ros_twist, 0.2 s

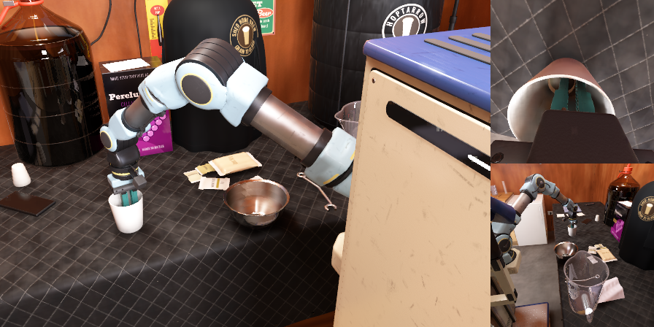R 592 -589 22, 1 -1 -100, -97 -23 -1, 9. Camera 629 403 716, -29 -82 -49, -94 34 -1

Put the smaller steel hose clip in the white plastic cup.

twist: {linear: {x: -0.002, y: 0.000, z: 0.039}, angular: {x: 0.00, y: 0.00, z: 0.00}}
gripper: {position: 0.010}
